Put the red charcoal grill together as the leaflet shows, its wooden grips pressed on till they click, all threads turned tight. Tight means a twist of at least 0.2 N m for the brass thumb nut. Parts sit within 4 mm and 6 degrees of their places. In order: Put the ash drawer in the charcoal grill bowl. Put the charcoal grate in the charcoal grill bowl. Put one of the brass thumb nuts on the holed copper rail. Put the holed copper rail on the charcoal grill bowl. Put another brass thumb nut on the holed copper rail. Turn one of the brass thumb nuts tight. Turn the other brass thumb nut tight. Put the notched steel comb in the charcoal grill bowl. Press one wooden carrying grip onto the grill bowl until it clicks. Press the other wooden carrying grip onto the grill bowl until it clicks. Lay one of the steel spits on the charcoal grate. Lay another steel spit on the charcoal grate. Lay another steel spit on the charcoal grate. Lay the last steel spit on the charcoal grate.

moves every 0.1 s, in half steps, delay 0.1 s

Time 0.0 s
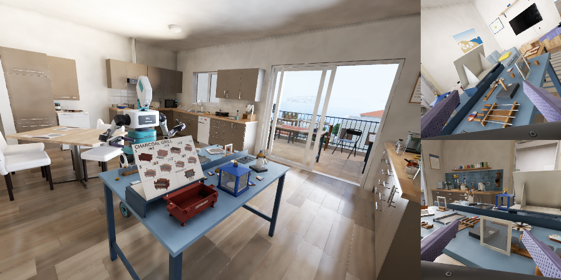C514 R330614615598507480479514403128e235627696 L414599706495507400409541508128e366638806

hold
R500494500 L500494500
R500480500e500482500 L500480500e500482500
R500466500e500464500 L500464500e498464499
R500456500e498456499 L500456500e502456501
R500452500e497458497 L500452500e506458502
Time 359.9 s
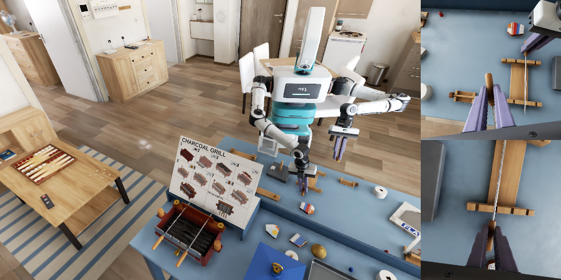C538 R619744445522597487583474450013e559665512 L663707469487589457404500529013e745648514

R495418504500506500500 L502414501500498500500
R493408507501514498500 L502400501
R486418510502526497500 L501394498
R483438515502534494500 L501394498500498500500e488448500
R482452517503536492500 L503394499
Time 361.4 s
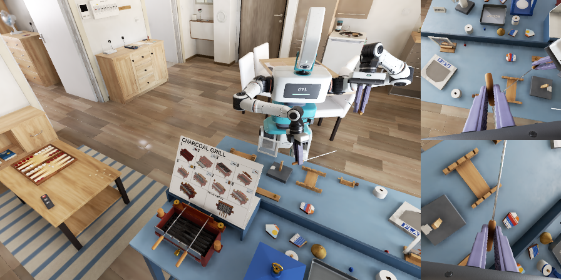C538 R606698456518595474514471405013e534642520 L664635469489589457403500526013e734612517

R480460516502536494500
R479458518503536492500
R479458518501536491500e482474517
R479460518501534491500
R479460518501534491500
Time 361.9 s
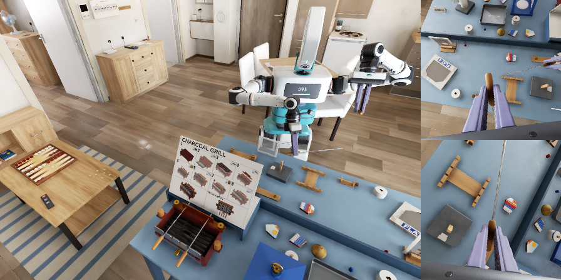C538 R600688461515594469481472406013e529637524 L664635469489589456403500526013e734612517

R480458516501536491500
R480458516501536491500
R481458519501534491500
R479458518499534490500
R479458518499536490500
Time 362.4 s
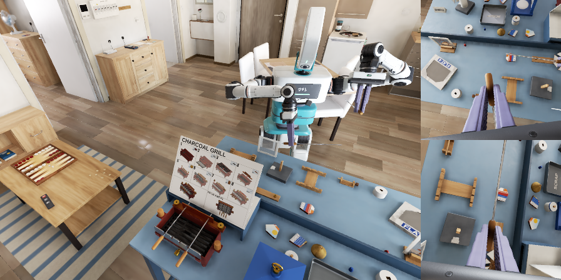C538 R595676465512593465449476418013e525632529 L664635469489589456403500526013e734612517

R479458518500536488500
R479460518500534488500
R480460516499534490500
R480458516499534490500
R479458518498534489500
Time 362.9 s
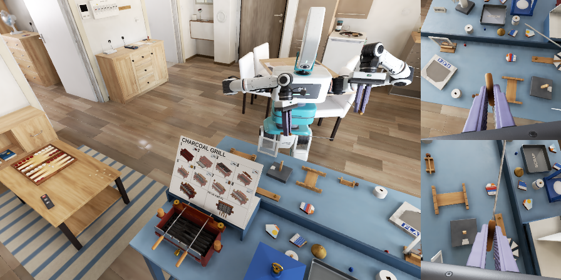C538 R589665470509591461422482440013e521627533 L664635469489589456403500526013e734612517

R479460518498534489500
R479458518499534487500e491476521
R479458518499534487500
R479460518499534490500
R479460518499534490500
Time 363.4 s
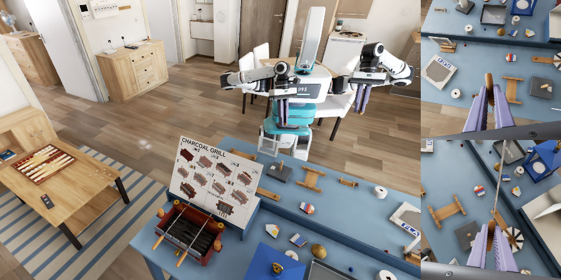C538 R583653475506590456405491470013e519621539 L664635469489589456403500526013e734612517

R480460516498534489500
R484468514498528492500
R489478510499518494500
R495490504499508497500
hold
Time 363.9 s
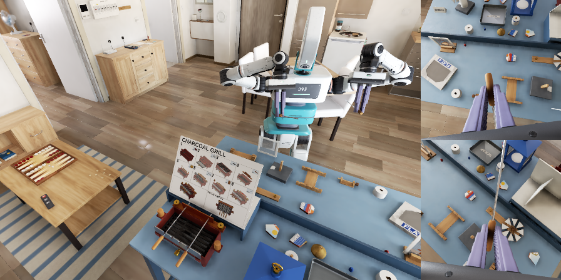C538 R578643479501589454400500498013e518617542 L664635469489589456403500526013e734612517

hold
R500500500500500500500
B498500503
B495500509
B491500516
B488500522
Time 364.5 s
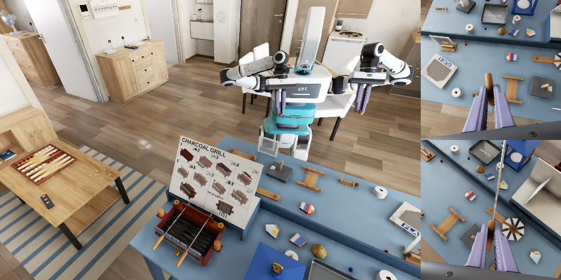C538 R579644479502589454400500497013e519617542 L666635470489589456403500524013e735612519

R502498501 B485500528
B482499534
L502500501 B478499540
R502500501 B475499546
B473499551
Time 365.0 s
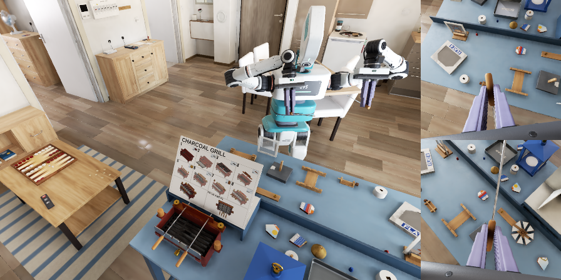C538 R596644483508589455401500483013e529617536 L683635485495589455401500511013e746612547

B470498555
B468498560
R499498502 B466498564
L501498503 B463498568
B461497572
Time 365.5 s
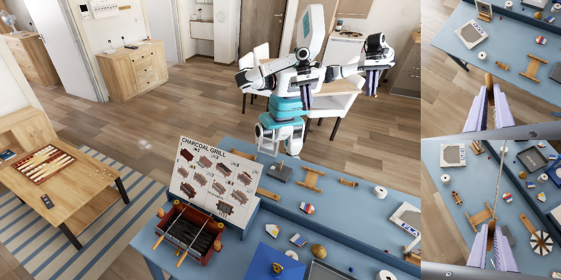C538 R619644493517589458407500464013e541617532 L704635513504589455400500491013e753612583

B460497575
B459497577
R500500500 L500500500 B457497579
B456497580
B456497581
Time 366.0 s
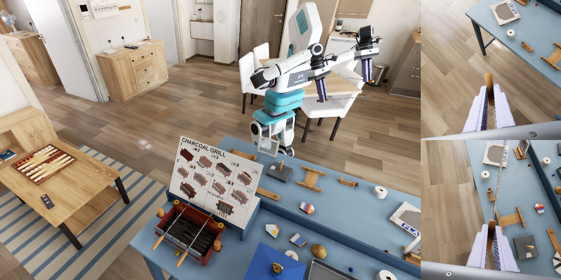C538 R648644516528589464422500438013e562617530 L723635559517589458407500462013e750612640

B456497582
B456496583
R500500500 B456496583
B457497581
B457497579
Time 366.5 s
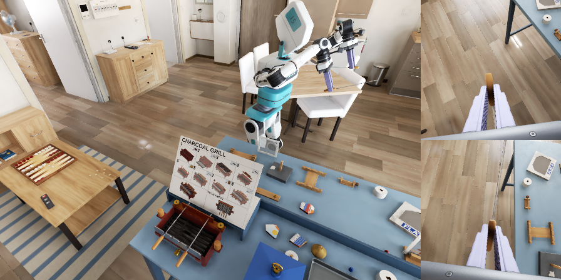C538 R671644549538589475445500416013e585617535 L728635614529589466424500435013e727612699

B458497578
B459497576
B461497572
B463497569
R499500497 B465498566
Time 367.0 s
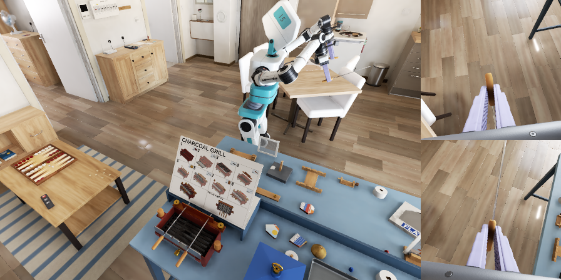C538 R681643584544589487472500404013e603617546 L716635663538589476447500415013e691612744

B467498562
B470499557
B472499552
B475499547
L499500497 B478499541
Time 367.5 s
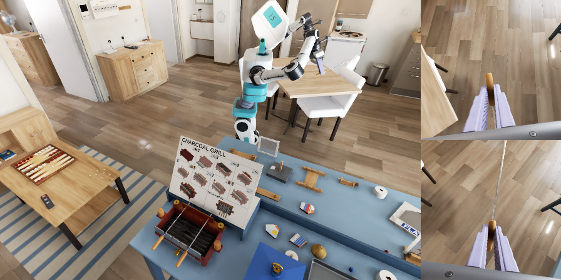C538 R682643613546589498495500400013e615617557 L698635698543589485468500405013e654612771

R499500497 B481499536
B483500530
B487500524
B491500517
R501500498 L504500498 B494500511
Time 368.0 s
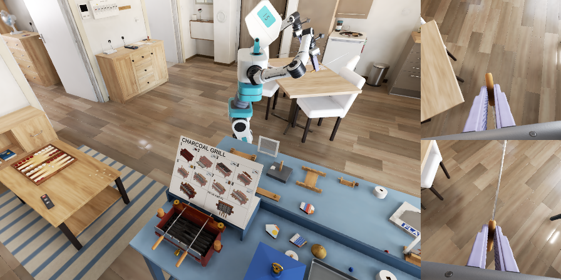C538 R678643630546589504509500400013e620617566 L683635716545589492481500402013e629612783

B497500505
B497500504
B492500507
B485500513
L494498501 B478499520
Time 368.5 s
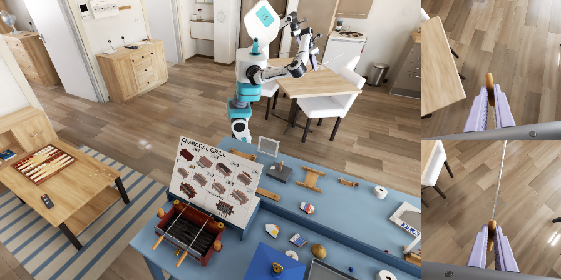C538 R677644633545589506512500401013e620617568 L679635719544589493484500401013e622612785

B472499527
B466499532
R499500502 L499500502 B460499537
B455498542
B450498547
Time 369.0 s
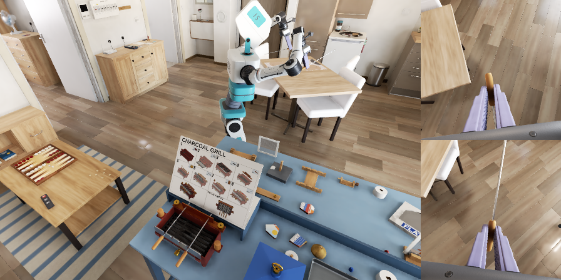C538 R665644645544589510522500403013e615617574 L658635731545589498495500400013e596612790

L497498501 B446498551
B442497555
R499498502 B438496558
B435496561
B433496563
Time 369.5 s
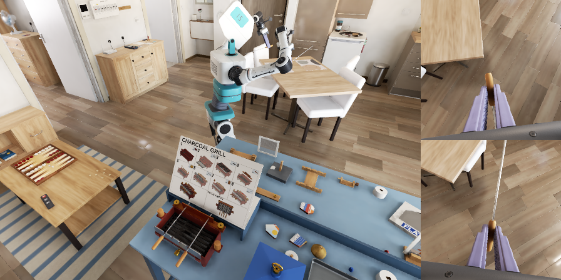C538 R639644665541589519542500409013e605617585 L614635748545589507515500401013e542612793

B432496565
B430496566
B429496567
B429495567
B430495566
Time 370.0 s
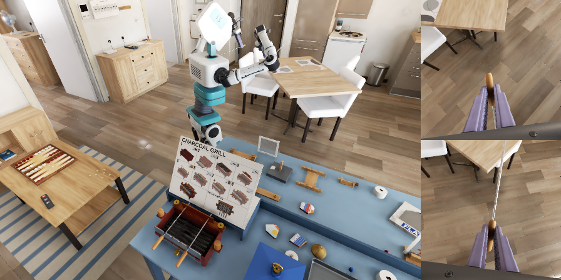C538 R597643683535589530565500424013e585617597 L550635755541589519542500409013e462612776

B432496564
B434496563
B436496561
B439497558
B443498554
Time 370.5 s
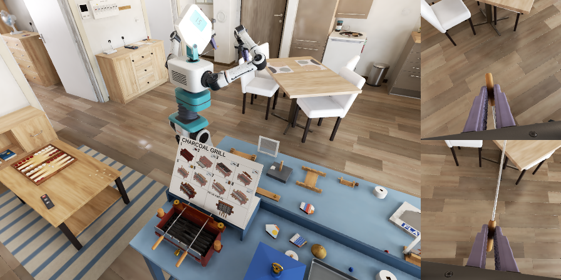C538 R561643688527589537580500441013e570617601 L499635748536589527561500421013e414612753

B447498550
B451498546
B456498541
R503500499 L503500499 B462498536
B468499531
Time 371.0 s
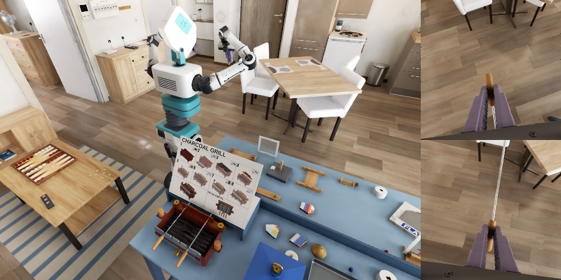C538 R530643685520589541590500457013e556617602 L458635733530589534575500434013e374612722

B473500525
R502502501 B480500519
B486500513
R503502499 L504502500 B493500506
hold
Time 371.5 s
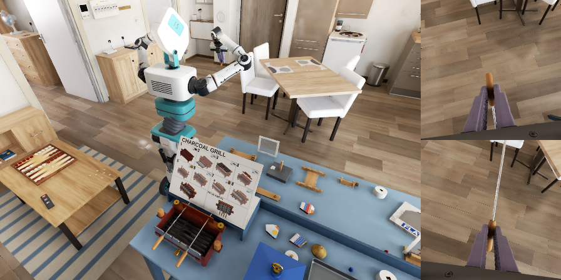C538 R516643682516589543594500465013e549617602 L440635723527589537581500441013e357612704

R502500501
hold
hold
hold
B499500500
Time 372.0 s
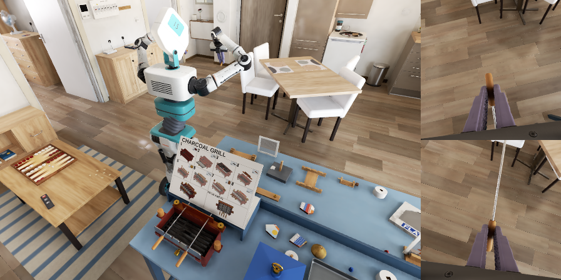C538 R516643682516589543594500465013e549617602 L440635724527589536581500441013e357612705

B495500500
B489500499
B482500499
B476500499
B471500499
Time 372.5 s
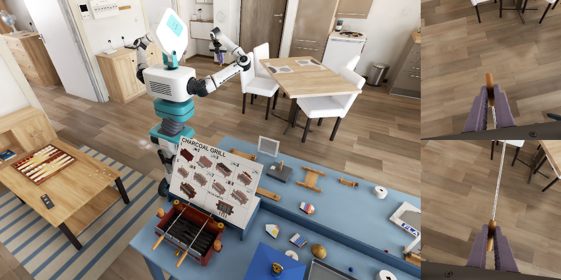C538 R514644678516589543594500465013e547617597 L439635720527589536580500441013e355612701

B466500498
B461500498
B456500498
B451500497
B447500497
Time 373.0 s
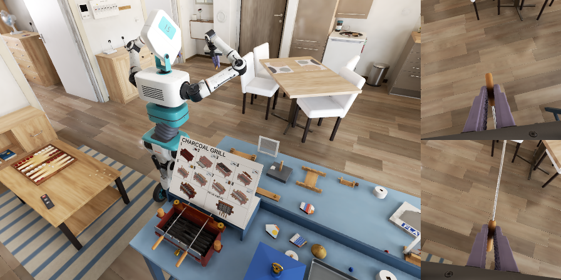C538 R505644660516589543593500465013e537617579 L430635702527589536580500440013e347612683

B443500497
B440500497
B437501497
B435501496
B432500496
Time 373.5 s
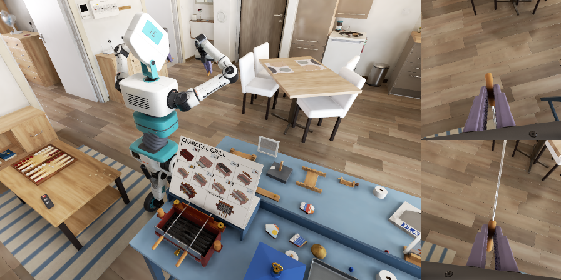C538 R491644630517589542593500463013e521617549 L415635673527589536579500439013e332612656

B430500496
B429500497
B429500496
B429500496
B429500496
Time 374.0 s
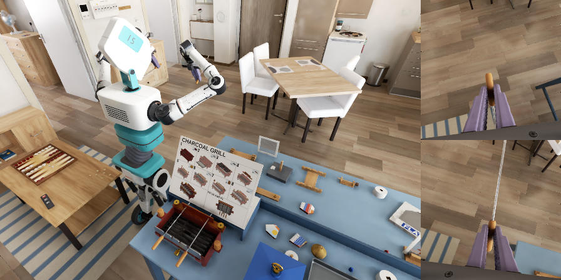C538 R472643595517589542592500462013e502617513 L397635639528589535578500438013e314612623

B429500497
B430501497
B432501496
B435500496
B437500497
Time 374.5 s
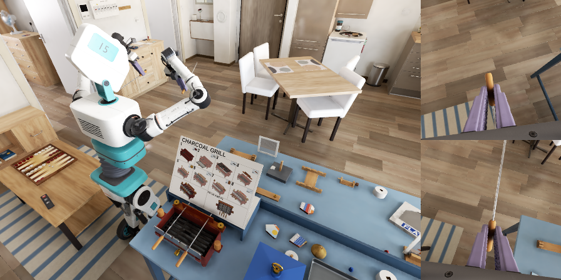C538 R451643557518589542592500461013e478617471 L377635602529589535577500437013e292612584

B440500497
B444500497
B448500497
B452500497
B457500498
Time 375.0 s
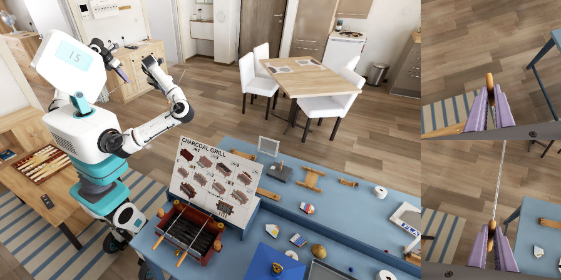C538 R435643528519589542591500459013e462617444 L362635574529589535577500436013e277612559

B461500498
B466500498
B472500498
B478500499
B483500499
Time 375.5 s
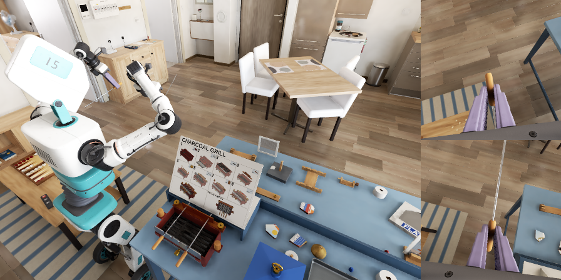C538 R426643512519589542591500459013e453617430 L353635559529589535576500435013e269612546

B489500500
B495500500
B499500498
B500500492
B500500484
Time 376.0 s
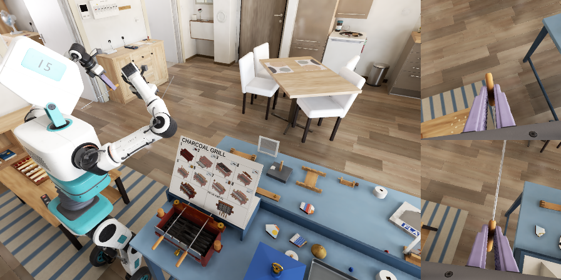C538 R424643508519589541591500458013e450617424 L351635555529589534576500435013e268612542

B499500477
R501500498 B499500470
R501500498 L503500499 B499500463
B499500456
R501500498 B498500450
